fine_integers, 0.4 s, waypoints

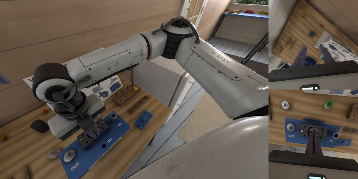R 332 42 926, 0 0 -100, 36 -93 0, 3. L 540 282 1087, 0 0 -100, 91 -41 0, 54. Base. Camera 143 -34 1310, 63 -29 -72, -42 -91 0
33180,4233,92647,30869,5768,40,266,53964,28209,108747,26389,17020,-25,5447,0,0,0

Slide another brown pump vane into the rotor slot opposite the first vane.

33182,4234,92306,30868,5773,44,1766,53963,28205,108745,26381,17026,-25,5447,-22,-5,0
